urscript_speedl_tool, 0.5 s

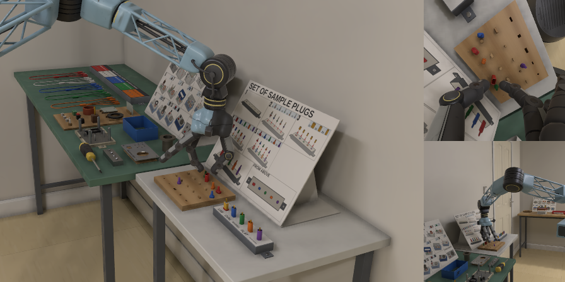R 9 613 1413, -7 100 1, -98 -7 17, 19, tips 0 -22 176, 30 125 157, 0 20 178, -30 120 161. Camera 676, 1 36 93, 100 -3 0

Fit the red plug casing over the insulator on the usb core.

speedl(in_tool([-0.001, -0.002, 0.029, 0.00, 0.00, 0.00]), a=5)
rq_move(223)
set_thumb([0.000, 0.000, 0.000])
set_index([0.000, 0.000, 0.000])
set_middle([0.000, 0.000, 0.000])
set_ring([0.000, 0.003, -0.004])
